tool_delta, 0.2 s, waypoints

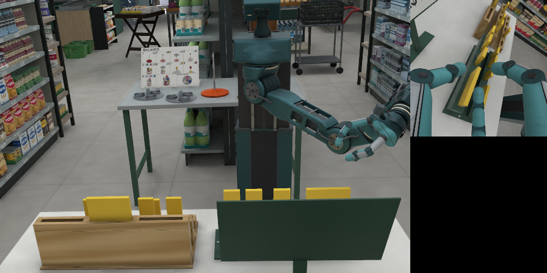R 356 495 1072, -83 55 1, 2 2 100, 43, tips 0 -30 152, 26 15 152, -26 15 152. Base. Camera 1696, -2 37 93, 100 5 0

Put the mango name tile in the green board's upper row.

R497496500500501500499t500499500i500500500m500500500 B500500500
